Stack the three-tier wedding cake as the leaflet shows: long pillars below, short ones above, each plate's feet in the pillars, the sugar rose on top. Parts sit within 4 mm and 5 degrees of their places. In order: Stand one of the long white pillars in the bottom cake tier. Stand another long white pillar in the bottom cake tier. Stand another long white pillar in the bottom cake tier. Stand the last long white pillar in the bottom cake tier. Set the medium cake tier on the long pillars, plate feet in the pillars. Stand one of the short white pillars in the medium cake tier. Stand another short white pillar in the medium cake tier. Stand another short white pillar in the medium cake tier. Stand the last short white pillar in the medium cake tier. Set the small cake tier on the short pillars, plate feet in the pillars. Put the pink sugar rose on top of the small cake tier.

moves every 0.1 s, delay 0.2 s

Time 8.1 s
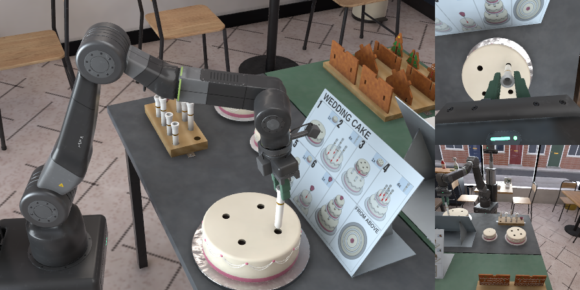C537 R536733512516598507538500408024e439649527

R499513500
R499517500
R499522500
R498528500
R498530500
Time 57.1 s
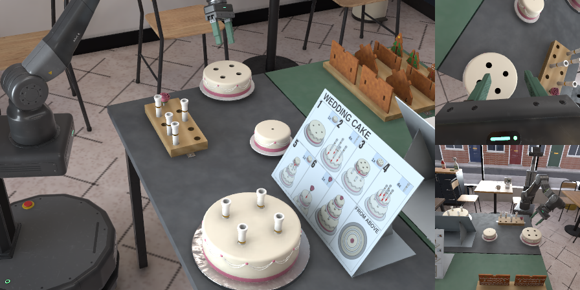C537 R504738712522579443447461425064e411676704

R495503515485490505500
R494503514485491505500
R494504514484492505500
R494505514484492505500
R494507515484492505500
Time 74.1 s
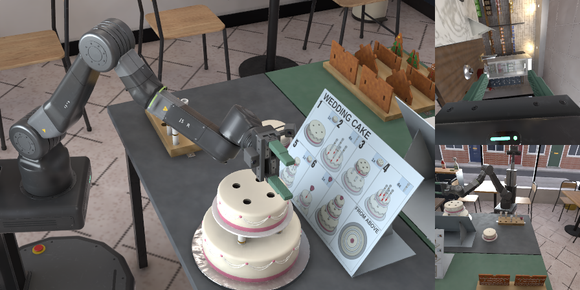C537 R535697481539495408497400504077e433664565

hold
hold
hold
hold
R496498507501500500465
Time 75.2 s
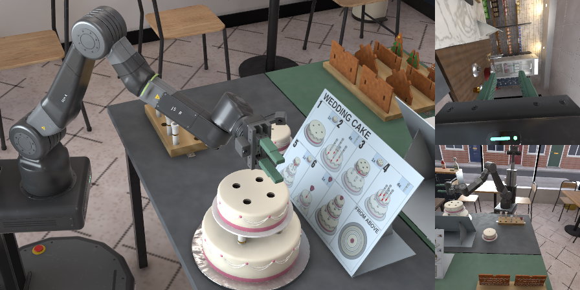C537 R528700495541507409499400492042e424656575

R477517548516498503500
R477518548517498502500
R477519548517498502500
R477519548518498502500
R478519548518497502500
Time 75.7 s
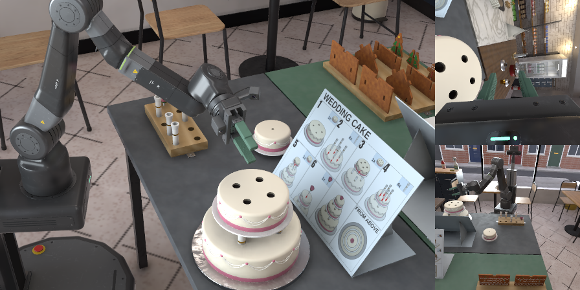C537 R515709521544535417505407464042e409647587

R478519548518497501500
R478519548519497501500
R478519548519497502500
R478519548519496502500
R479519548519496502500
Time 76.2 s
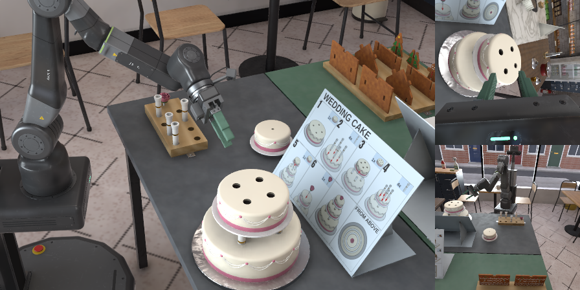C537 R503720547547561436510424435042e394642595

R479519548519496502500
R479519548518496502500
R478519548518496502500
R478519549518495503500
R477519550518495504500
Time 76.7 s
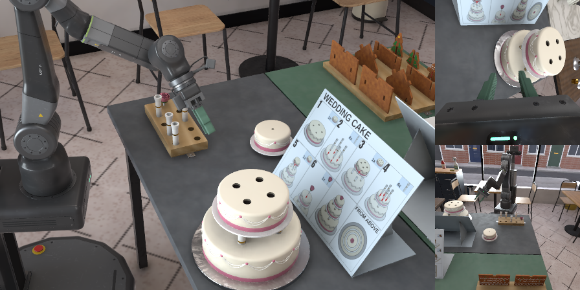C537 R491731573548580464518450415042e382640596

R477520550517495505500
R478520549516495505500
R478521549515494506500
R477521548513494506500
R478521545511494507500
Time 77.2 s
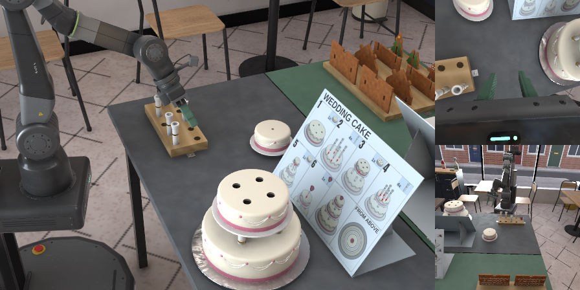C537 R478742600544590494528480406042e375640596

R480520540509494507500
R487517529507496506500
R492512517504498504500
R497507507502499502500
R499502502501499501500
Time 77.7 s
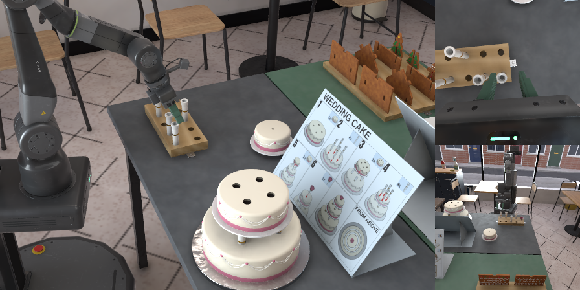C537 R468752620533594512538499407042e378640598

hold
hold
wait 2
R501500499
hold
R501500499
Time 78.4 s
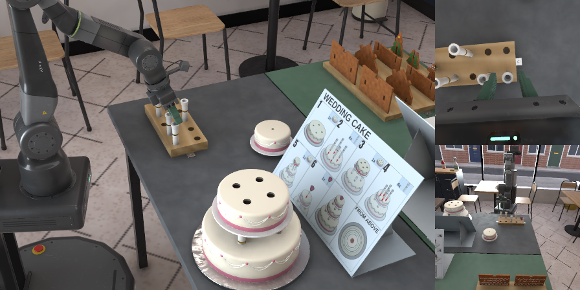C537 R468753621532594513539500408042e379640598

hold
hold
hold
R499503501
R499508501
R499514501
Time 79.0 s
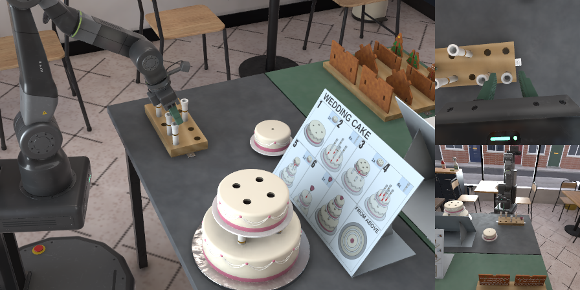C537 R468754621532594514539500408042e380640599

R499518501
R499515500
R499510500500500500479
R499506500
R499503500
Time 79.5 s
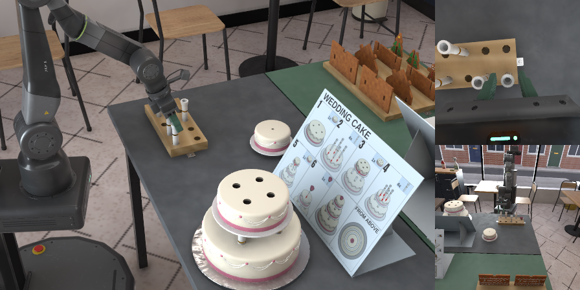C537 R468762621531594513539500408042e385641601

R500501500
hold
hold
R500501500500500500495
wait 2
R499493499
R500484499
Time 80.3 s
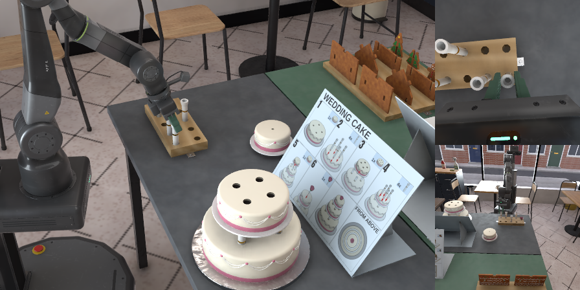C537 R468762621532594513539500408024e386641602

R502471496
R506461490
R512459479
R517464470
R521469464
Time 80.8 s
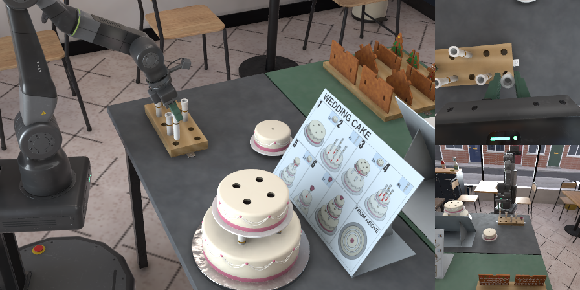C537 R470746616532594514539500408024e376640597

R523472461
R524475459
R525477459
R525478458
R525479458
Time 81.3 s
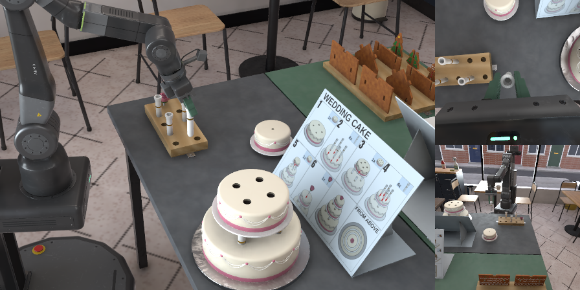C537 R483731595531594514539501408024e380640596

R525481457
R525482457
R525482457
R525483457
R525484457
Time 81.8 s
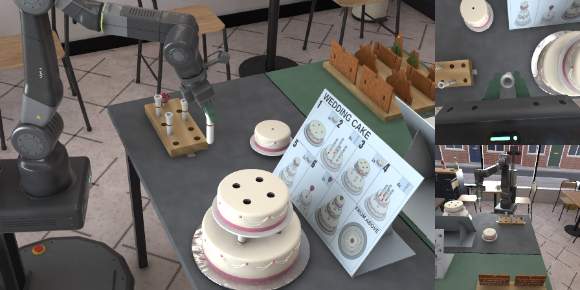C537 R497720571531594514539501408024e394642592

R525484456
R525485456
R525487456
R526488456
R526489456
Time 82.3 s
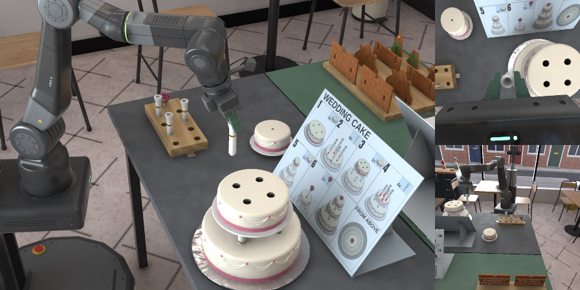C537 R512712547531594514539501408024e411648582

R525491456
R525492456
R525496457
R522502462
R515507474
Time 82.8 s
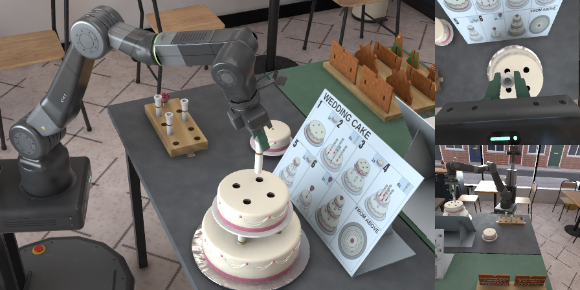C537 R527708522531594514539501408024e432663567

R507508488
R502504496
hold
hold
hold
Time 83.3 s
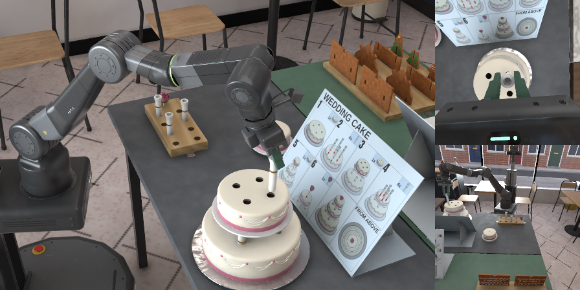C537 R531711515531594514539500408024e438670562

hold
R498499502
R497499503
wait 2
R499499501
hold
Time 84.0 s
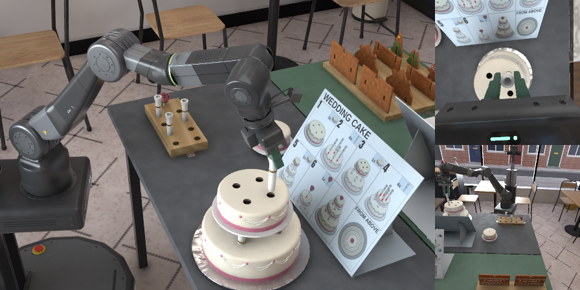C537 R531712515531594513539500408024e438669562

hold
R498502500
R497505500
R497508500
R498509501
R498512501
R499514501
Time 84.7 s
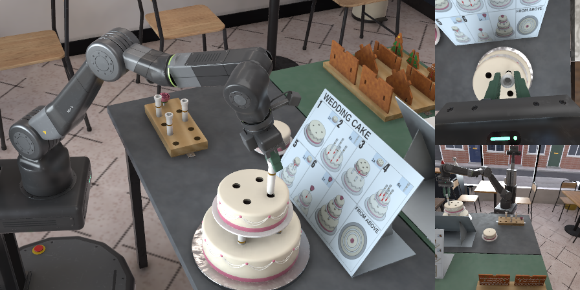C537 R530715515531594513539500408024e437668562

R499519501
R499524501
R498521501
R498514501500500500514
R498507501
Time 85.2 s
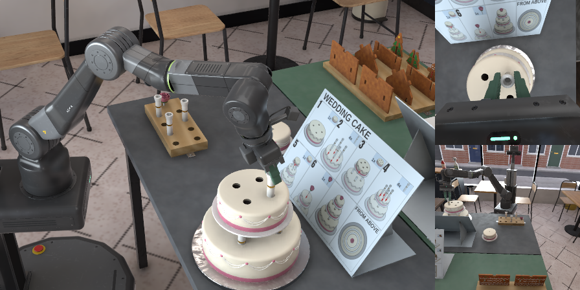C537 R530725515531594514539500408024e437668562

R499503501
R499500501
hold
hold
hold
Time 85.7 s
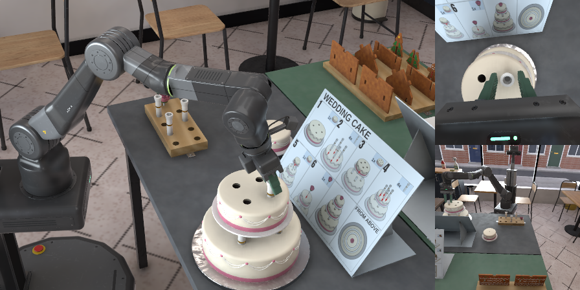C537 R530729515531594514539500408038e437668562

hold
R499492501
R499484502499500500504
R496478506
R492476513
R484481527500500500500
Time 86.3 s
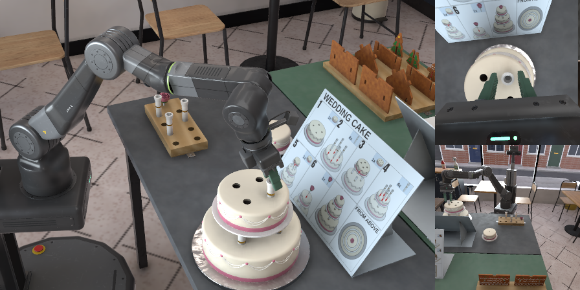C537 R530723516531594513539500408041e436667563

R477490539500500501500
R474497545
R473502546499500502500
R473504546
R473505546500500502500
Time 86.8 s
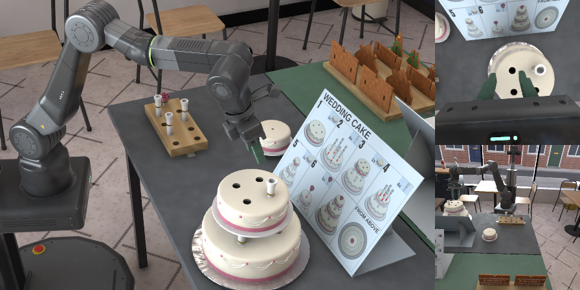C537 R518719535530595512539500408042e421654576

R473506546500500502500
R474508546499500502500
R473509546499500503500
R473509546
R474509545500500502500
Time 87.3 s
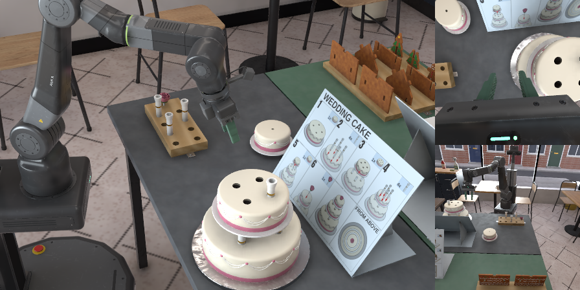C537 R504723561526596511538500408042e405645588

R474510544499500502500
R474511544499499503500
R473512545
R474513544500500502500
R474513544499500502500
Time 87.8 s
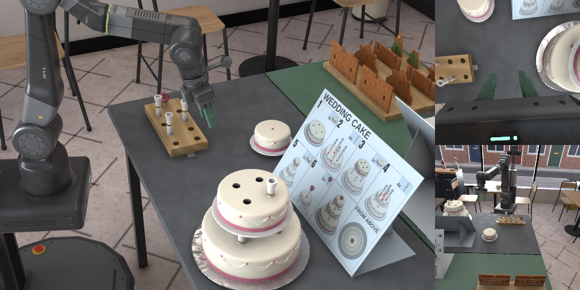C537 R490730585523597509539500408042e390642595

R475514544499500502500
R474514544500500502500
R475516543500500502500
R475517543500500502500
R475518543500500502500
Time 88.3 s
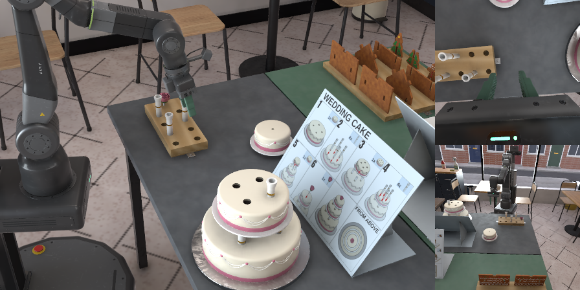C537 R476738609519598507538499408042e381640598

R476520542500500502500
R478522538
R481523533501499502500
R488520522
R494515511
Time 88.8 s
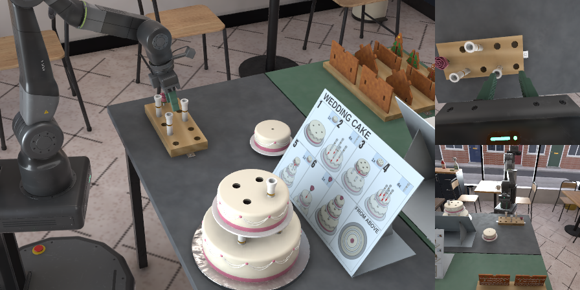C537 R463749631516598506539500408042e381640601

R497508503500500500500
hold
hold
hold
hold
R501500499
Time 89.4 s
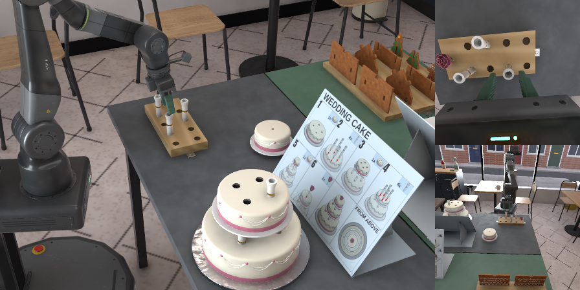C537 R461753634516599506539500408042e383641603

hold
R501500499
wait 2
R499504499
R499508499
R499514499
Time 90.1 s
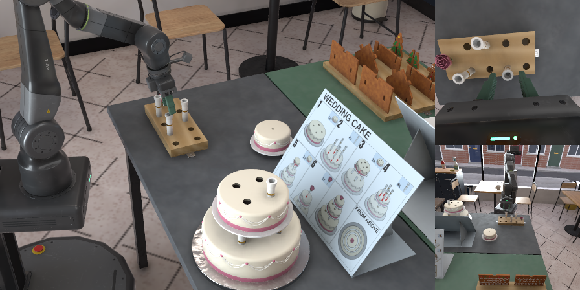C537 R462754633516598507539500408042e383641603

R500518500
R500516500
R499510500500500500479
R499506499
R499503499
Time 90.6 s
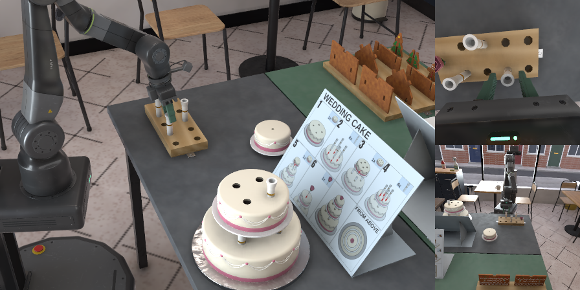C537 R462762633516599506539500408042e388642606

R500501499
hold
hold
R500500500500500500495
hold
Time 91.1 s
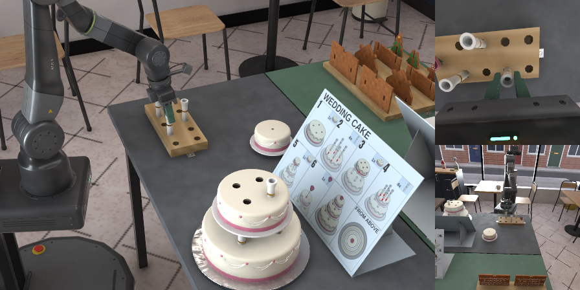C537 R462763633516599506539500408024e389642606

hold
R499493500
R500484499
R501471494
R504462488
R509461477
R514465467
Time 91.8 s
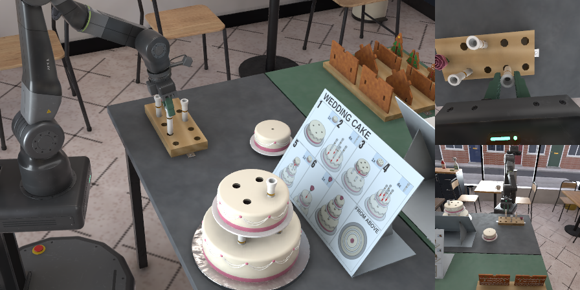C537 R462754632516599507539500408024e384641603

R517469460
R518473457
R519476456
R519478455
R519480455
